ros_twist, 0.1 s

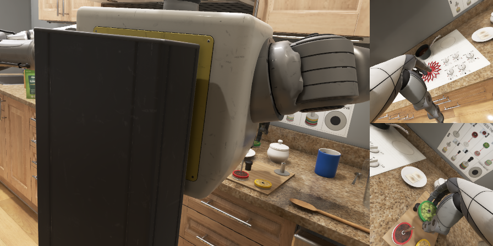R 582 -42 131, 1 1 -100, 100 0 1, 48, tips 13 17 134, 26 82 135, 7 81 135, -11 46 61. L 488 467 277, 0 0 -100, -100 0 0, 104, tips 9 10 133, 25 -112 135, 6 -113 135, -11 -113 131. Base. Camera -424 -264 424, 87 43 -25, 46 -88 10

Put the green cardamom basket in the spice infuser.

right_twist: {linear: {x: -0.107, y: 0.041, z: -0.018}, angular: {x: 0.00, y: 0.00, z: 0.00}}
right_gripper: {position: 0.033}
right_thumb: {thumb_x: 0.011, thumb_y: 0.023, thumb_z: -0.004}
right_index: {index_x: -0.006, index_y: -0.009, index_z: -0.003}
right_middle: {middle_x: 0.000, middle_y: 0.000, middle_z: 0.000}
right_ring: {ring_x: 0.000, ring_y: 0.000, ring_z: 0.000}
left_twist: {linear: {x: 0.000, y: 0.000, z: 0.000}, angular: {x: 0.00, y: 0.00, z: 0.00}}
left_gripper: {position: 0.104}
left_thumb: {thumb_x: 0.000, thumb_y: 0.000, thumb_z: 0.000}
left_index: {index_x: 0.000, index_y: 0.000, index_z: 0.000}
left_middle: {middle_x: 0.000, middle_y: 0.000, middle_z: 0.000}
left_ring: {ring_x: 0.000, ring_y: 0.000, ring_z: 0.000}
cmd_vel: {linear: {x: 0.000, y: 0.000}, angular: {z: 0.00}}
